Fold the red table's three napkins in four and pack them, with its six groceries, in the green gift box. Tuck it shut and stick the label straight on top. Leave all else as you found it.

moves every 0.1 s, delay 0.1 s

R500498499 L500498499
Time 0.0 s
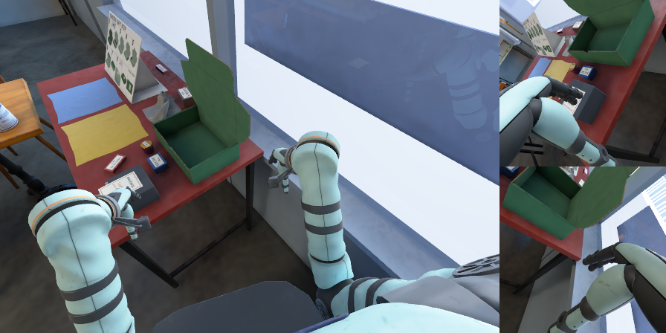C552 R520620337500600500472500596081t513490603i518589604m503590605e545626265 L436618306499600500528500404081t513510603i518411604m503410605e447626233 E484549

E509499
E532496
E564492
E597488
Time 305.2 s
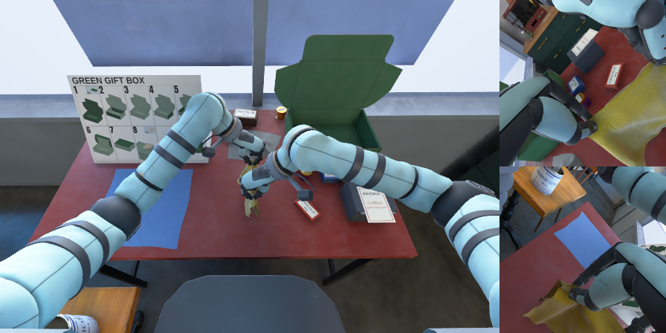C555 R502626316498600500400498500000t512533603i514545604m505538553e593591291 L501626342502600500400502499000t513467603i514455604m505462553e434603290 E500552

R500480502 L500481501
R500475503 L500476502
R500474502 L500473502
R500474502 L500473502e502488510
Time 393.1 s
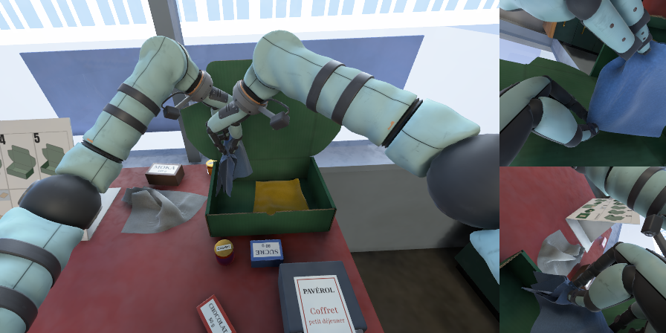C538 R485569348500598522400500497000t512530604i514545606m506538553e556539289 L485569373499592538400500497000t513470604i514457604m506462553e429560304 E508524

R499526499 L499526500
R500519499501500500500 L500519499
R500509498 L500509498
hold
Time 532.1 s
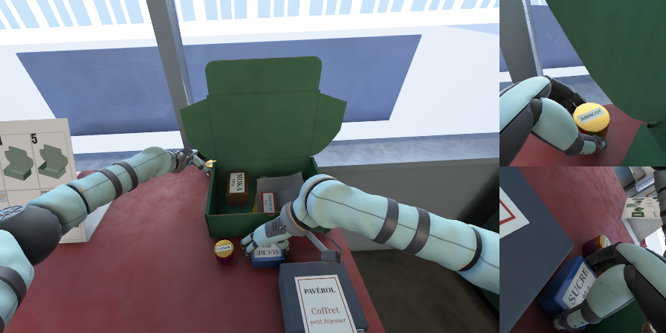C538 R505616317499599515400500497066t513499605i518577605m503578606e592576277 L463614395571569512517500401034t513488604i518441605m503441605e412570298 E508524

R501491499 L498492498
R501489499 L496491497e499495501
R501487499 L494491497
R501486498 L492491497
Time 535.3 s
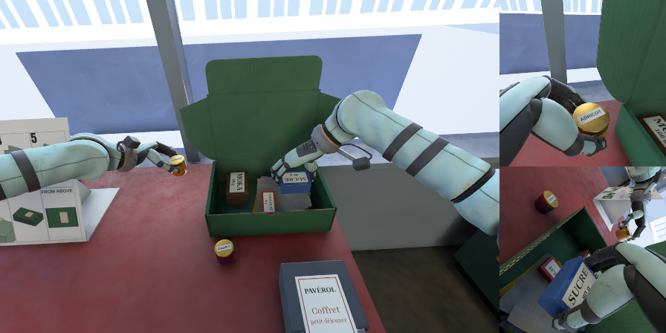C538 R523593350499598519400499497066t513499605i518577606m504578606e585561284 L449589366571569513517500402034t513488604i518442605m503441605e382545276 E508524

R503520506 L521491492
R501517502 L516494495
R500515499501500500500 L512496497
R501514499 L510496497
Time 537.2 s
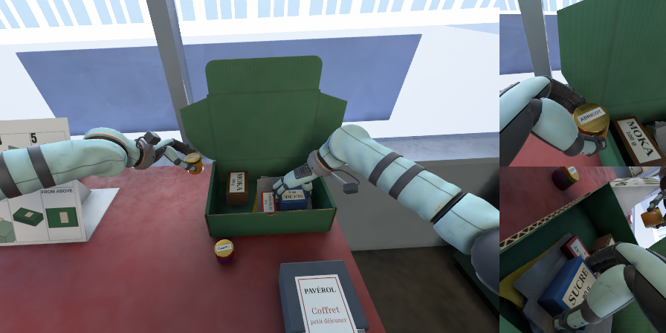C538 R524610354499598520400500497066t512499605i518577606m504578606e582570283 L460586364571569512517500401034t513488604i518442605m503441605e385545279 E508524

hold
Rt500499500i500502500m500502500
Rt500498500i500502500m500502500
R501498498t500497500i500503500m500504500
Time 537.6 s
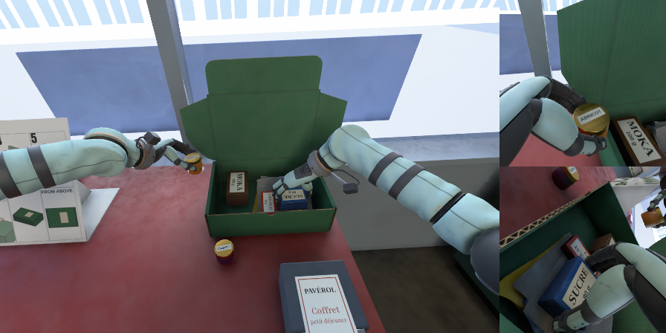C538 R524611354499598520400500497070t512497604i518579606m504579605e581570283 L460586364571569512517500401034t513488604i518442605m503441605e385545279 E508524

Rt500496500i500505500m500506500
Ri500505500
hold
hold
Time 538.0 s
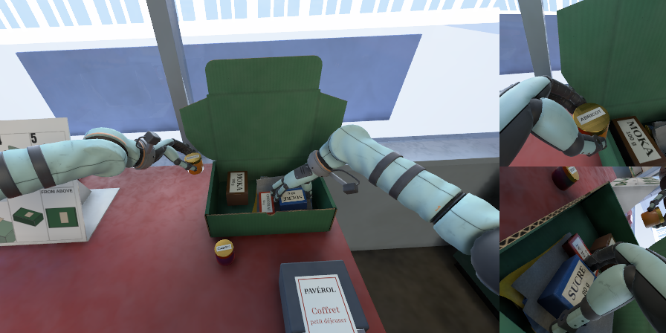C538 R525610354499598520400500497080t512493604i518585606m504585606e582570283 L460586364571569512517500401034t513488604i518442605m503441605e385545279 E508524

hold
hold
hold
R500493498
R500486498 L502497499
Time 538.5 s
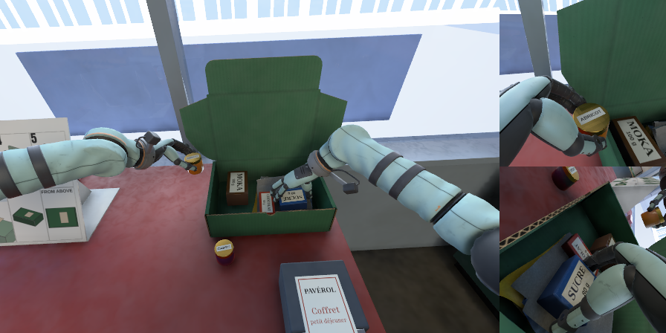C538 R525610354499598520400500497080t512493604i518585606m504585605e582570283 L460586364571569512517500401034t513488604i518442605m503441605e385545279 E508524

R501479498 L504496499
R501475497 L506497498
R501475497 L509497498
R501477495 L511498499
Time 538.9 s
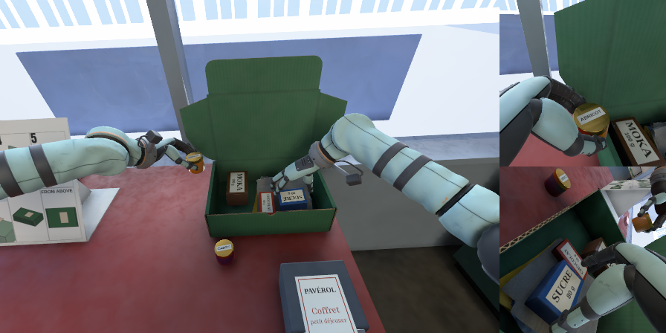C538 R524603353499598520400500497080t512493604i518585606m504585605e583566284 L461585364571569513517500401034t513488604i518442605m503441605e385545280 E508524

R502477492 L514498499
R504478487 L518499500
R507479480 L524500500
R509481475 L529500501e518504517
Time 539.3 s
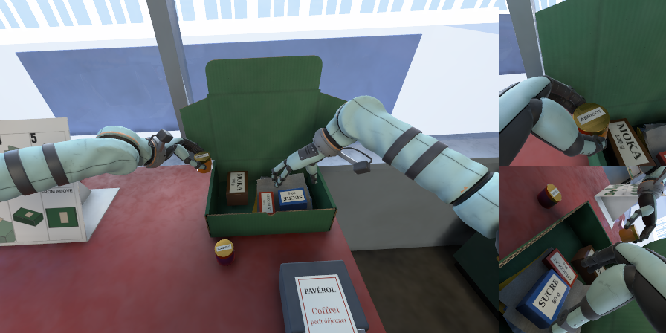C538 R525593350499598520400500497080t512493604i518585606m504585605e586562283 L467585364571569512517500401034t513488604i518442605m503441605e388546283 E508524

R509484473 L531500501
R509488474 L530501501
R508491476498500500500 L530502501
R507493478 L530502502
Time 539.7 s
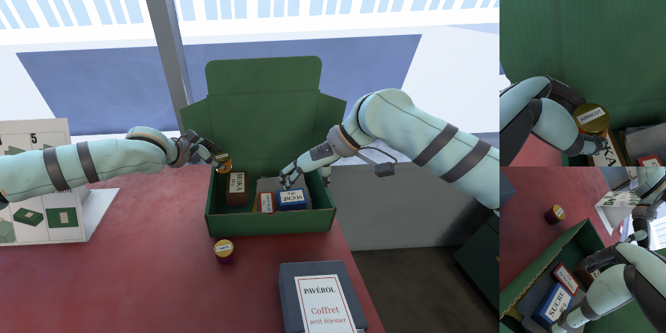C538 R528587340499598521400500497080t512493604i518585606m504585605e596560278 L479587366571569512517500401034t513488604i518442605m503441605e395549290 E508524

R506495478498499500500 L530502502
R506495479498499500500 L530503502
R505496480498500500500 L529504502
R504496481498500500500 L527504501500500500500
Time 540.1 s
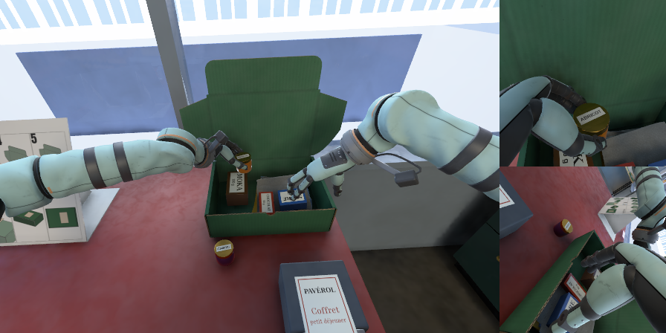C538 R531585330499598518400500497080t512493604i518585606m504585605e603558274 L493589367571569512517500401034t513488604i518442605m503441605e405553296 E508524

R504497483498500500500 L524505501
R503498484498500500500 L521507501e521506509
R503498485 L518511501
R502498487 L516514501
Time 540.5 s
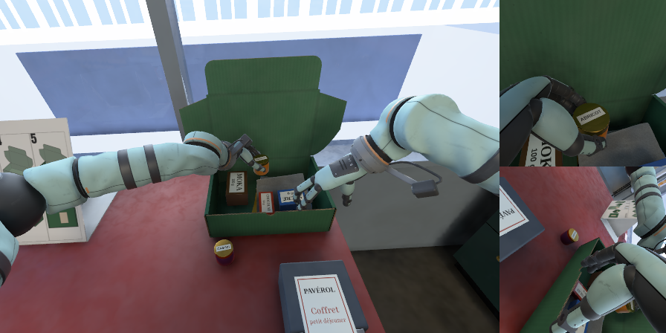C538 R533584323500599516400500497080t512493604i518585606m504585605e607557270 L504592368571570512517500401034t513488604i518442605m503441605e414556300 E508524

R501498489 L513516501
R501498491 L510516500
R500498494 L505515499
R500499496 L502513499
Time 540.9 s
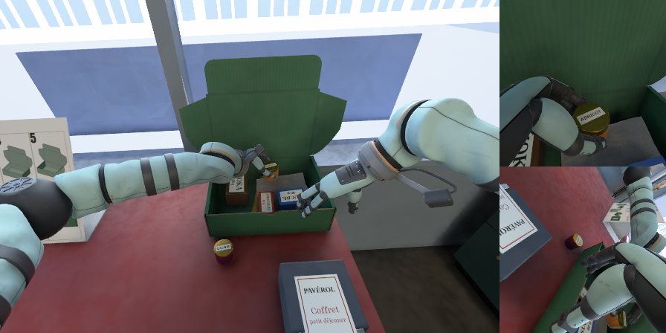C538 R534584318500599516400500497080t512493604i518585606m504585605e610557268 L510599369571570512517500401034t513488604i518442605m503441605e420561302 E508524

R499499497 L501511499
L500511498
L499508498
R500498498 L500504499
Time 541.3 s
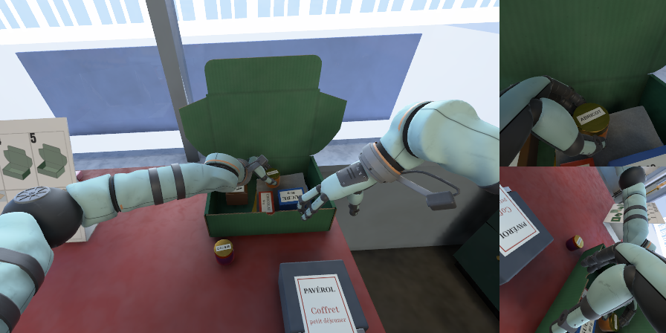C538 R534584317499599516400500497080t512493604i518585606m504585605e610557267 L511605369571569512517500401034t513488604i518442605m503441605e421565302 E508524

L500501499
hold
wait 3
R499499499 L499499499
R498499500 L498499499
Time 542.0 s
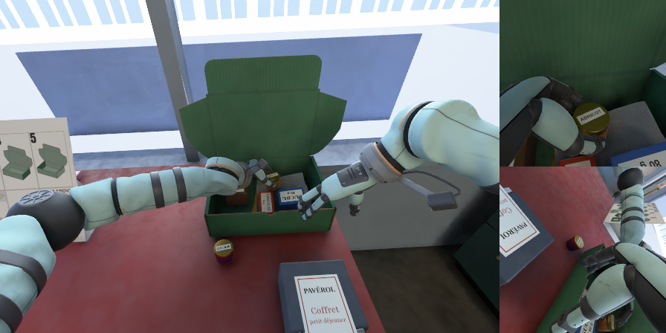C538 R534584317499599515400500497080t512493604i518585606m504585605e610557267 L511607369571570512517500401034t513488604i518442605m503441605e421566301 E508524

hold
hold
hold
L500500499
L500502499
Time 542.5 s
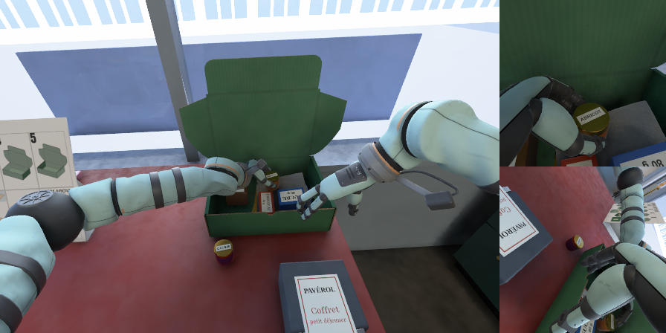C538 R533584318499599515400500497080t512493604i518585606m504585605e610557268 L510607369571570512517500401034t513488604i518442605m503441605e421566301 E508524

L499503498
L499503498
hold
L500499499
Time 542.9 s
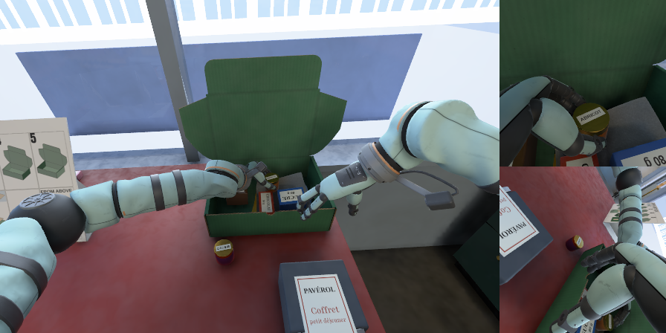C538 R533584318499599515400500497080t512493604i518585606m504585605e610557268 L510609369571569512517500401034t513488604i518442605m503441605e421568301 E508524

hold
hold
L499500498
L499502498
hold
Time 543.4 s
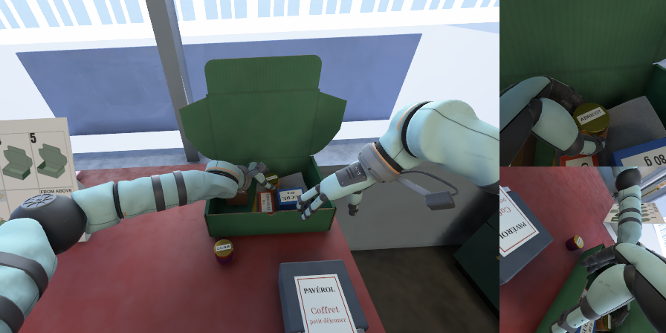C538 R533584318499599515400500497080t512493604i518585606m504585605e610557268 L510610369571570512517500401034t513488604i518442605m503441605e421568301 E508524

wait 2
L500499498m500504499
Lt500492499i499502500m500501500
Lt500499500i500493501m500493500
Lt500505500i500488500m500488500
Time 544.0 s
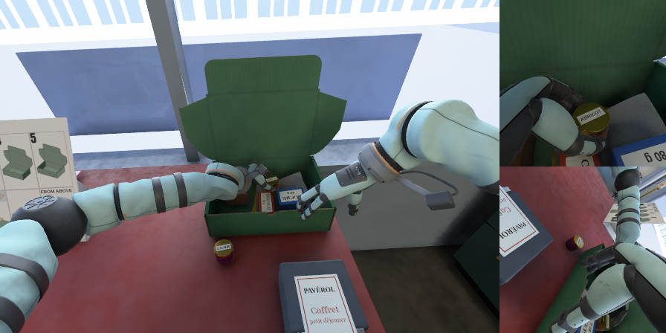C538 R533584318499599515400500497080t512493604i518585606m504585605e610557268 L510611369571570512517500401034t513488604i518441605m503441605e421569301 E508524

Lt500506500i500488500m500488500
hold
Lm500497500
Lt500501500i500499500
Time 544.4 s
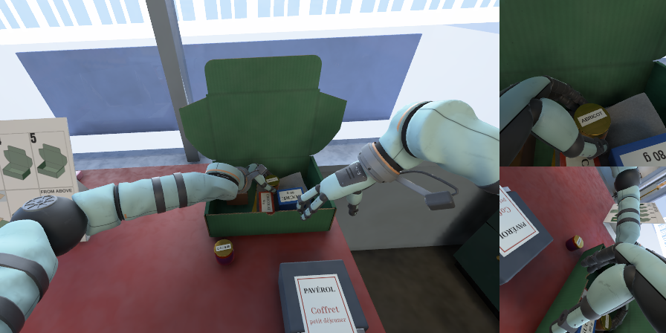C538 R533584318499599515400500497080t512493604i518585606m504585605e610557268 L510611369571570512517500401051t513492604i518429605m503429605e421569301 E508524

hold
hold
Rt500503500m499498500 L499495499e502494501
Rt500505500i500494500m499492500 L498491499
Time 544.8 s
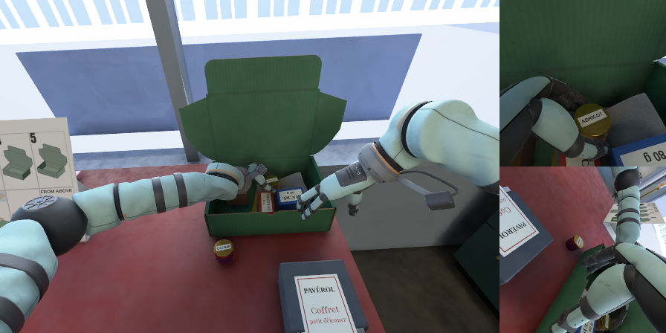C538 R533584318499599515400500497080t512493604i518585606m504585605e610557268 L510611369571570512517500401053t513493604i518428605m503428605e421569301 E508524

Rt500505500i500490500m500490500 L495488498
Rt500505500m500496500 L492485497
Rt500505500i500498499m500496500 L489482498
Ri500501500m500499500 L487482497
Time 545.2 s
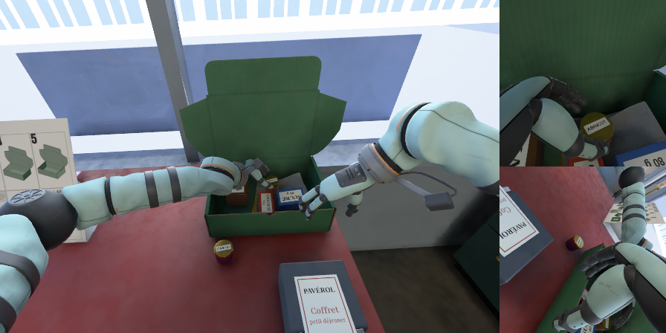C538 R533584318499599515400500497065t512499605i518576606m503578605e610557268 L508606369571569512517500401053t513493604i518428605m503428605e419565301 E508524

R499499498t501514500i499494500m500494499 L484481495
R498499498t500503500i500498500m500499500 L480479494
R496498499t501512500i500491500m500496500 L476478493
R494498499t500495500i500503500m500502501 L472477492
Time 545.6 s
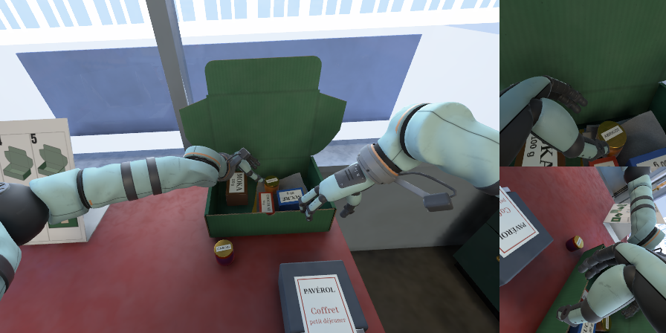C538 R533584318499599515400500497054t513508605i518573606m503574605e610557268 L500597367571569513517500401053t513493604i518428605m503428605e412560299 E508524

R494498499m500502500 L470479491
R493498499m500502500 L468482489e477481487
R491499499 L468484488500502504500e477478485
R488499498501500500500 L468485488499504508500
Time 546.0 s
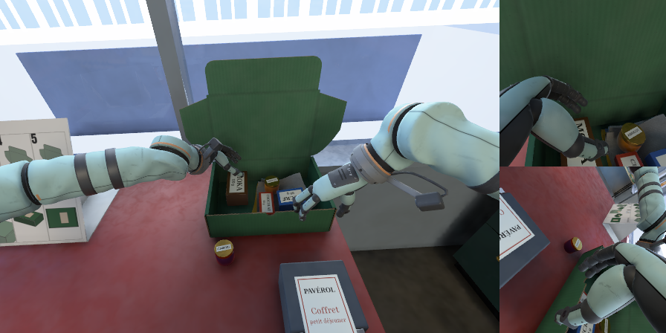C538 R530584318500599515400500497059t513504605i518575606m503576605e609557269 L487589363570570512517500401053t513493604i518428605m503428605e400552293 E508524

R484500498 L466488486499505509500
R481501499501500500500e489499509 L465488484499505509500
R478502498501500500500 L464489483499505509500
R476502498502500500500 L463490482498505509500
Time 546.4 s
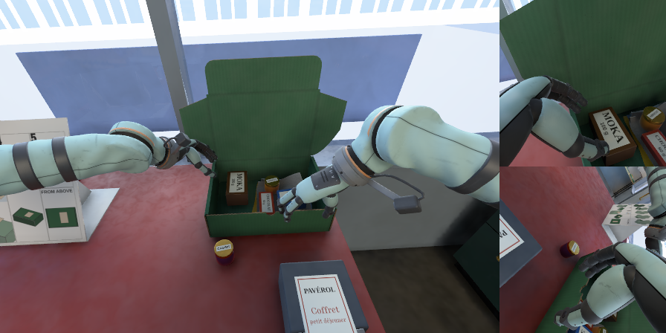C538 R523585318500599517400500497060t513503605i518576606m503575605e605557272 L471584357561579507510501401053t513493604i518428605m503428605e390543285 E508524

R475502499 L464491482498504510500
R475502499 L466492482499505510500
R473503499501500501500 L468493482500508510500
R471504498 L469493482501510511500
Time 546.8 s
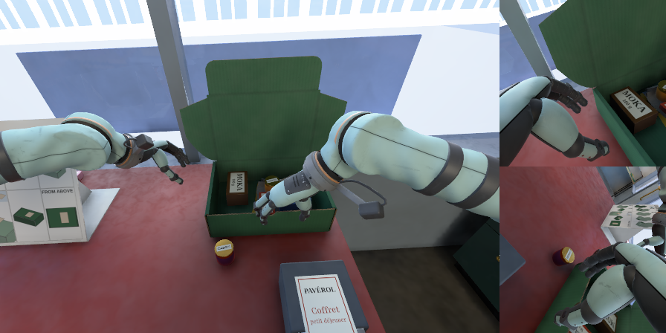C538 R511587318500598518400500497060t513503605i518576606m503575605e598557278 L455582349550587502502500400053t513493604i518428605m503428605e382537274 E508524

R469506498 L470494480501511511500
R467507499 L470494479501511511500
R467508498 L471495479502511512500
R469508498 L472495480502511512500
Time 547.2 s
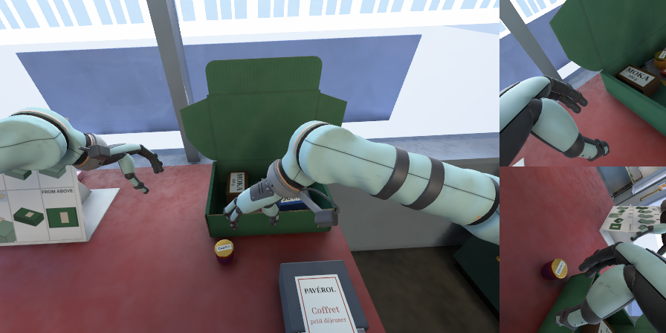C538 R497590318500598518400500497060t513503605i518576606m503575605e587559283 L441580341535594497486502401053t513493604i518428605m503428605e376534263 E508524

R473510499 L474496481501511512500
R479511499 L477496482501511511500
R485512499 L479497483502511510500
R490513498 L481498484503510510500
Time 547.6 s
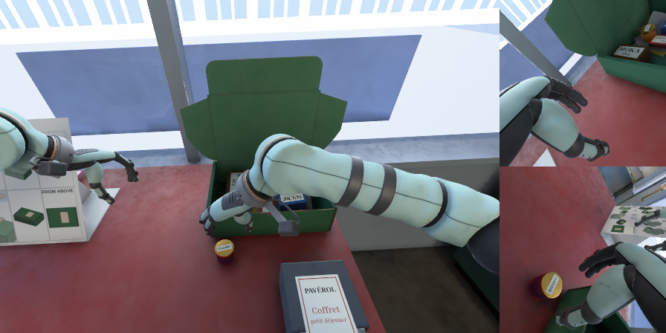C538 R487595318500598518400500497060t513503605i518576606m503575605e577562287 L430579334520598495472501404053t513493604i518428605m503428605e373531253 E508524

R492515498 L483498485503510510500
R494516499 L484498487503509509500
R497513499 L488499490503507507500
R500510499 L492499493502505505500
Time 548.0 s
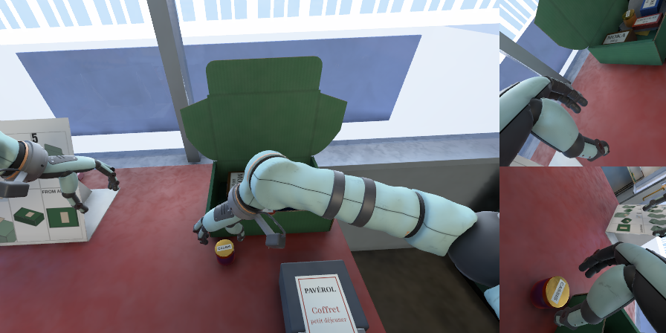C538 R482602318499598518400500497060t513503605i518576606m503575605e574566287 L421579328505600498457500410053t513493604i518428605m503428605e371530245 E508524

L497498496501503503500
hold
hold
hold
hold
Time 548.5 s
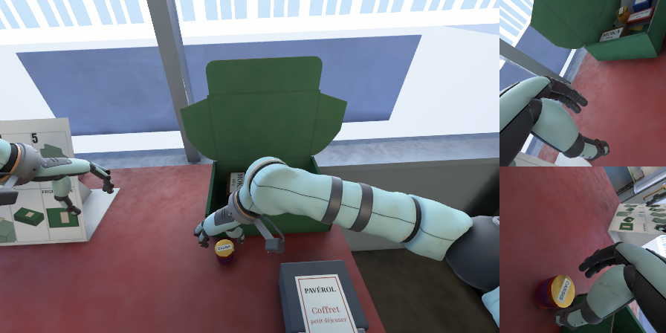C538 R482605318499598518400500497060t513503605i518576606m503575605e573568286 L419579326500600500453500412053t513493604i518428605m503428605e371529242 E508524

hold
L502498499
R502498499
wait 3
R500502498
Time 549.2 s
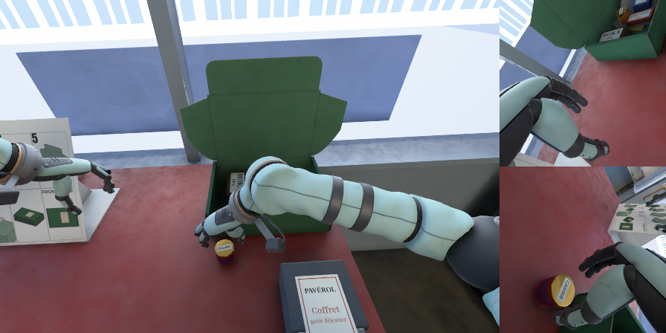C538 R482605318499598518400500497060t513503605i518576606m503575605e574568286 L419579326500600500453500412053t513493604i518428605m503428605e371529243 E508524

R500505498
R501508498
R501511498
R500512498501499500500
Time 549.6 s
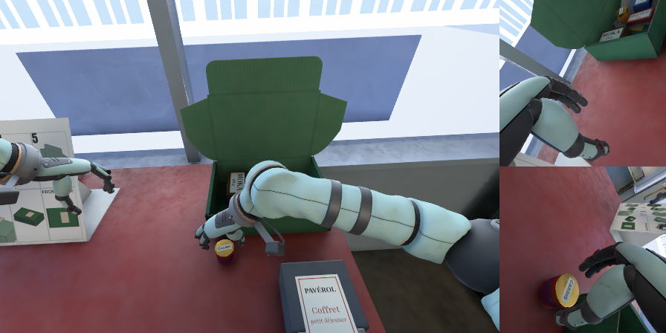C538 R482607317499598518400500497060t513503605i518576606m503575605e574570286 L419579326500600500453500412053t513493604i518428605m503428605e371529243 E508524

R500511499
R501509499
R501506499
R501502498
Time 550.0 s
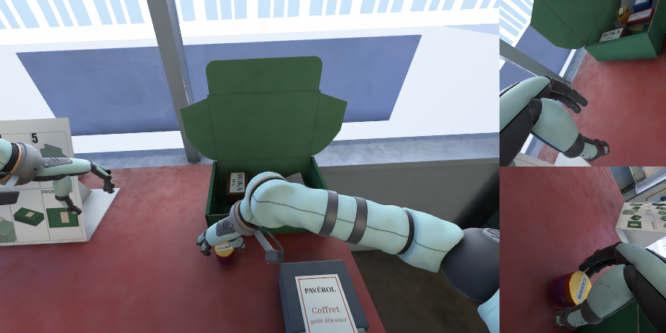C538 R482612317499598519400500496060t513503605i518576606m503575605e573573285 L419579326500600500453500412053t513493604i518428605m503428605e371529243 E508524

hold
R501499499
hold
hold
hold
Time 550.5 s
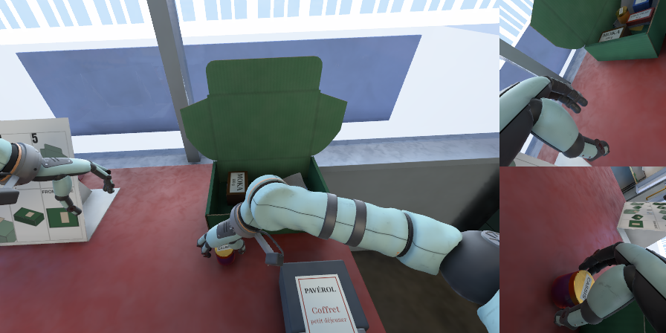C538 R482614317499598519400500496060t513503605i518576606m503575605e573574285 L419579326500600500453500412053t513493604i518428605m503428605e371529243 E508524

Rt500504500i500497500m500495500
hold
Ri500497500m500495500
Rt500504500i500496500m500495500
Rm500495500
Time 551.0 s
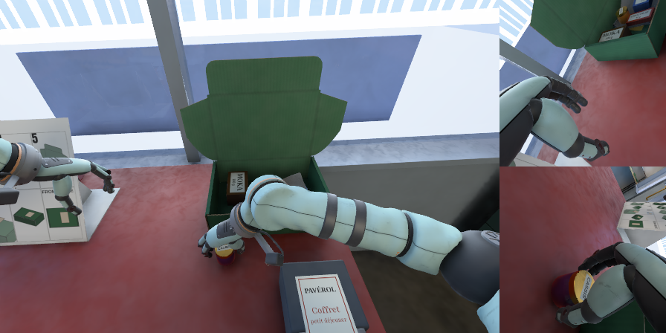C538 R482614317499598519400500496053t513507605i518573606m503571605e573574285 L419579326500600500453500412053t513493604i518428605m503428605e371529243 E508524

Rt500504500i500496500m500495500
Rt500504500i500496500m500495500
Rt500504500i500496500m500495500
Rt500504500i500495500m500495500
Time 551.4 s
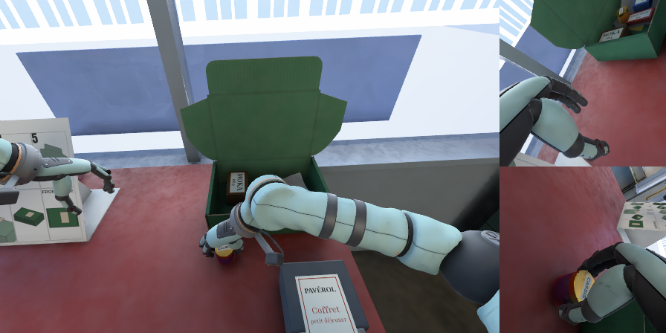C538 R482614317499598519400500496045t513510605i517569606m503565606e573574285 L419579326500600500453500412053t513493604i518428605m503428605e371529243 E508524

Rt500504500i500495500m500494500
Rt500504500i500495500m500494500
Rt500501500i500494500m500499500
Rt500499500i500494500
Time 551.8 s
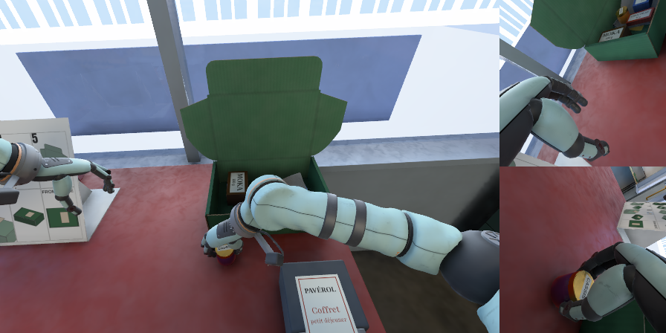C538 R482614317499598519400500496036t513513605i517563606m503560606e573574285 L419579326500600500453500412053t513493604i518428605m503428605e371529243 E508524

Rt500502499i500498499m500498499
Rt500508499i500497499m500496499
Rt500513498i500495499m500495499
Rt500510499i500496499m500497499
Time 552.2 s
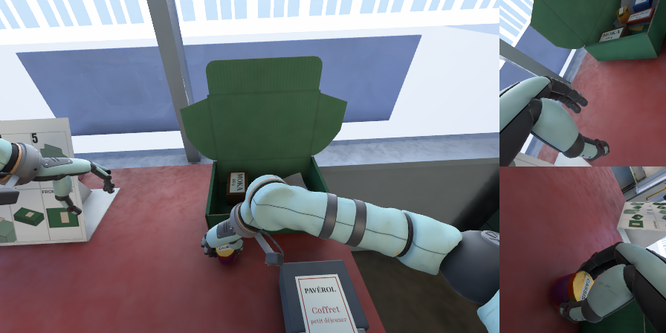C538 R482614317499598519400500496035t513513605i518561605m503559605e573574285 L419579326500600500453500412053t513493604i518428605m503428605e371529243 E508524

Rm500496499
Ri500495499
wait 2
R501494499
R501489499t501510499
R501483499
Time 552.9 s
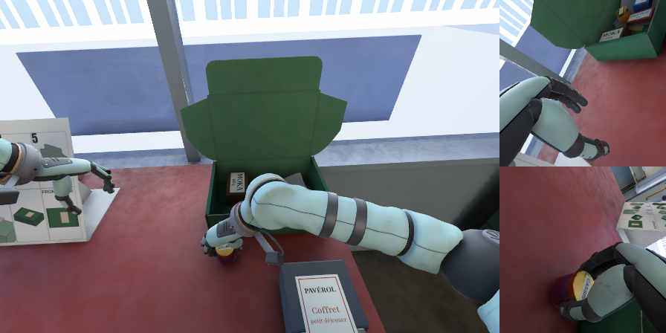C538 R482613317499598519400500496034t513514605i518561605m503559606e573573285 L419579326500600500453500412053t513493604i518428605m503428605e371529243 E508524

R502478500
R502475500i500494499
R502473500t500511498m500495498
R503471502
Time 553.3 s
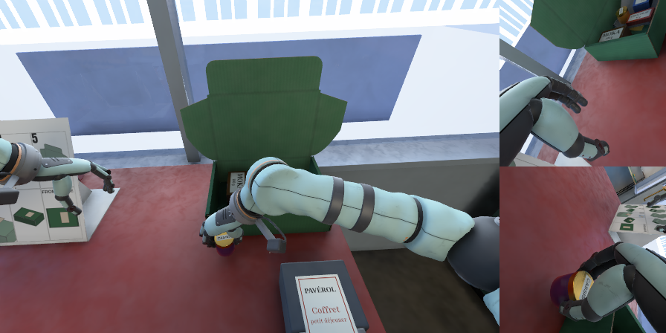C538 R483605318499598519400500496034t513514605i518561605m503559606e574568286 L419579326500600500453500412053t513493604i518428605m503428605e371529243 E508524

R505468505
R505471508
R506478510
R506487516
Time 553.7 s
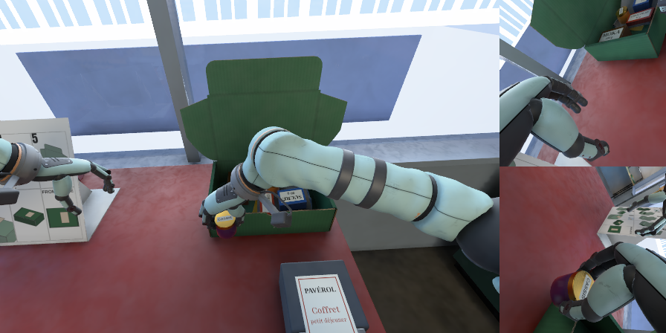C538 R484592321499598519400500496033t513514604i518561605m503559605e574560288 L419579326500600500453500412053t513493604i518428605m503428605e371529243 E508524

R506493523
R505496529
R505497533
R505498532
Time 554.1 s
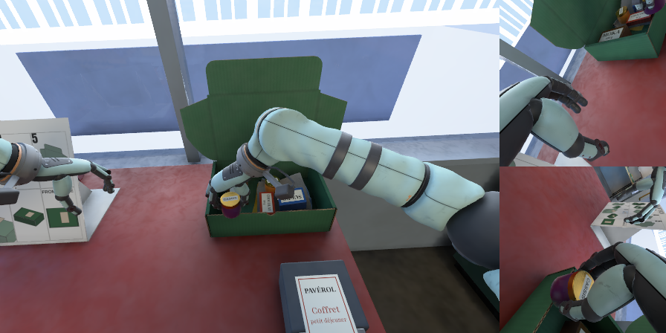C538 R486589332499598519400500496033t513514604i518561605m503559605e571559288 L419579326500600500453500412053t513493604i518428605m503428605e371529243 E508524

R505499529
R504503523 L501498498
R503508516
R502516511
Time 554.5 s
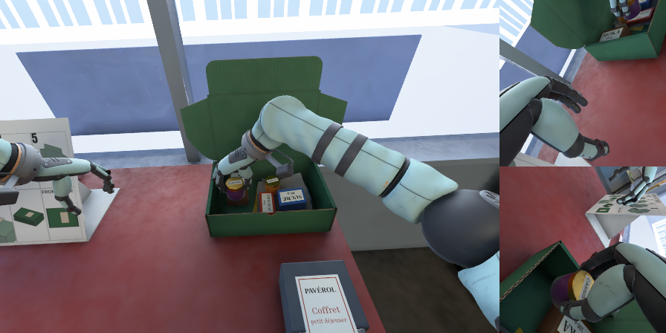C538 R488591344499598519400500496033t513514604i518561605m503559605e564559289 L419579326500600500453500412053t513493604i518428605m503428605e371529242 E508524

R502522509
R501521505
R501518501
R501516499
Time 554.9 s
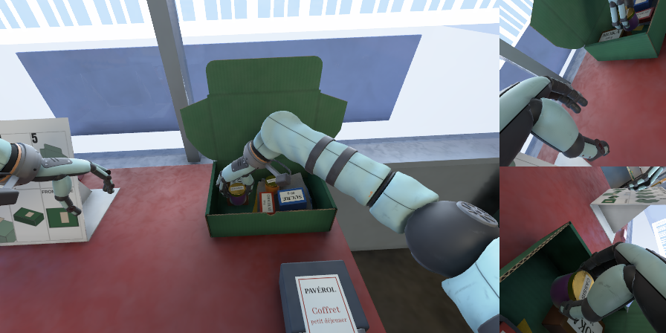C538 R488600348499598519400500496033t513514604i518561605m503559605e560563289 L419579326500600500453500412053t513493604i518428605m503428605e371529242 E508524

R501515499
R501514499
R501513498
R501513498
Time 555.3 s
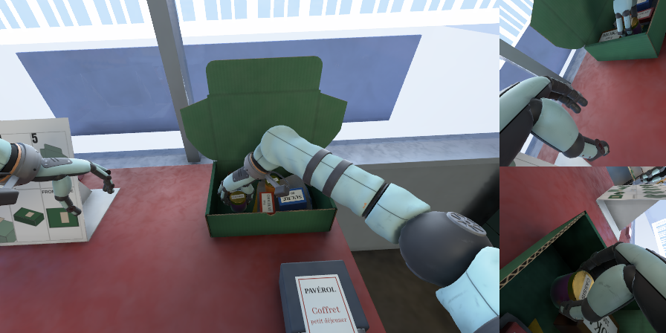C538 R488608348499598519400500496033t513514604i518561605m503559605e559567288 L419579326500600500453500412053t513493604i518428605m503428605e371529242 E508524

R501511499
R501508498
R501504498
R501501499
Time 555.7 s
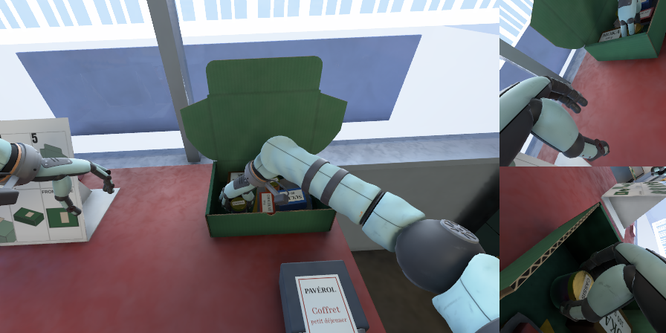C538 R488613348499598519400500496033t513514604i518561605m503559605e559571287 L419579326500600500453500412053t513493604i518428605m503428605e371529242 E508524

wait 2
Rt500508499i499495499m501496499
Rt500503500i500498500m500499500
Rt500499500i500501500m500501500
Rt500499500i500502500m500501500
Rt500498500i500502500m500502500
Rt500498500i500503500m500503500
Rt500494500i500506500m500507500
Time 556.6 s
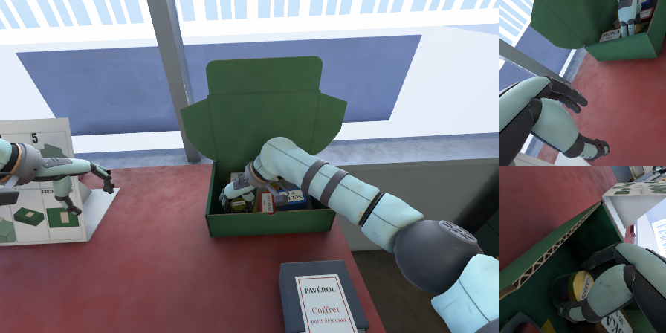C538 R488613349499598519400500496038t513512605i518563605m503561605e558571287 L419579326500600500453500412053t513493604i518428605m503428605e371529242 E508524

Ri500507500m500509500
Rt500497500i500506500
hold
hold
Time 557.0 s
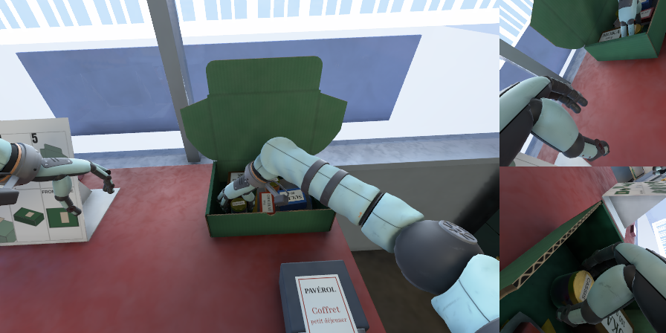C538 R488613349499598519400500496049t513507605i518569605m503569605e559571287 L419579326500600500453500412053t513493604i518428605m503428605e371529242 E508524

Rt499501500
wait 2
R501495497
R501491497
R501485497
R501482497
